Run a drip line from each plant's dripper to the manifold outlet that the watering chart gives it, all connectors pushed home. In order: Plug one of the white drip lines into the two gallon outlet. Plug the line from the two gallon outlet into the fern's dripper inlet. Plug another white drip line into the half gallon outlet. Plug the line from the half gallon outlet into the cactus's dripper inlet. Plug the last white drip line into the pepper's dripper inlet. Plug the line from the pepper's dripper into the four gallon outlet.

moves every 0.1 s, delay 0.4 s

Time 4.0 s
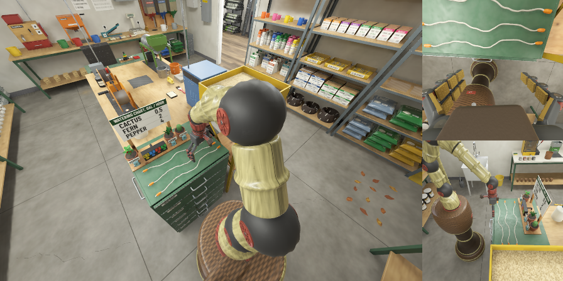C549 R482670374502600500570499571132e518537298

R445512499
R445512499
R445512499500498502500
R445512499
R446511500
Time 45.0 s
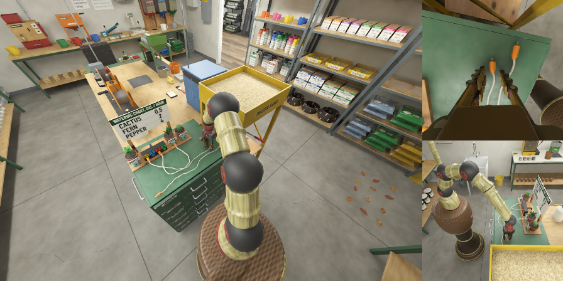C549 R495719423500600500580500440034e511574352

hold
R500485499
R499472499500499500500
R496458499501496500500
R492456498500492500500
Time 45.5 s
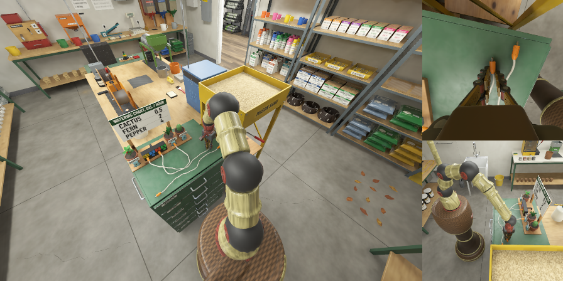C549 R495719424500600500580500440012e511575352

R487468500500486500500
R483486501499482500500
R481497502499481500500
R481498502500480500500
R481499500500480501500
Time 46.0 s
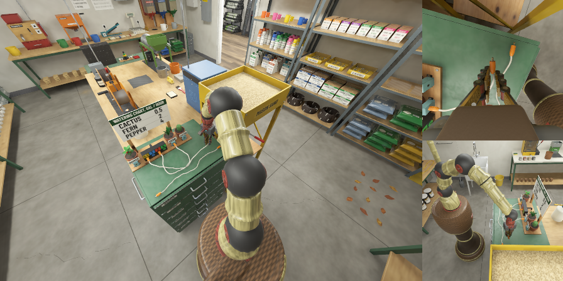C549 R493703424500600501585500447011e511566346

R482497499500480501500
R482497499500481501500
R481498500501481500500
R481499500500481500500
R481499500500480500500
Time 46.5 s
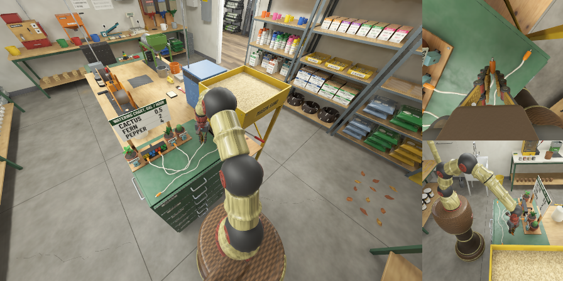C549 R484702425500600499598500480011e507567345

R482498501500480501500
R482498501500480501500
R482498500500481501500
R482498499501481500500
R481497500501480500500
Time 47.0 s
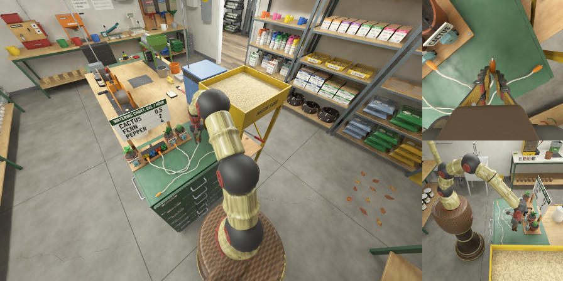C549 R474702426500600500599500515011e502569346

R481499501500480500500
R480508504500482500500
R481517507500485501500
R485522507500491501500
R491520507
